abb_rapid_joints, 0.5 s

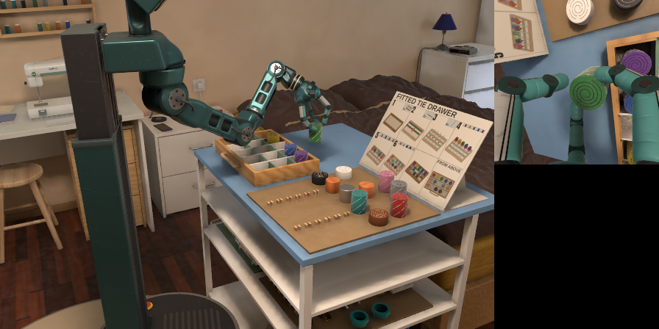R joints -38 51 86 -56 -94 -142, 607 232 174, 37 -19 -91, -80 42 -42, 41, tips 0 -20 148, 29 17 152, -29 17 152. Torso joints 500. Base. Camera 134 -1371 724, 12 91 -39, 99 -14 -3
MoveAbsJ [-38.5,51.2,86.4,-55.9,-93.7,-141.6], vmax, fine, tool0;
g_MoveTo 41.3;
Set_thumb [0.0,-19.8,148.0];
Set_index [29.0,16.7,152.0];
Set_middle [-29.1,16.8,151.8];
Set_torso [500.5];
Set_base [0.0,0.0,0.0];

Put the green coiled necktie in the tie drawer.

MoveAbsJ [-53.8,53.6,76.1,-68.1,-103.6,-127.7], vmax, fine, tool0;
g_MoveTo 26.5;
Set_thumb [0.0,-20.3,148.0];
Set_index [10.9,6.1,145.2];
Set_middle [-11.5,6.2,145.3];
